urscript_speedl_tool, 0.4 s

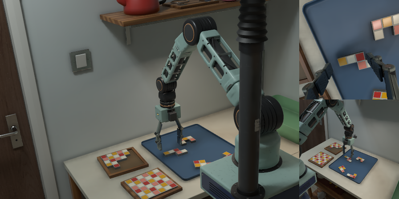R 26 824 1500, -1 100 0, 91 1 42, 86. Base. Camera 882, -3 38 93, 100 8 0

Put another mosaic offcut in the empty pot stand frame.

speedl(in_tool([-0.001, 0.012, 0.015, 0.00, 0.00, 0.00]), a=5)
rq_move(96)
set_base([0.000, 0.000, 0.000])
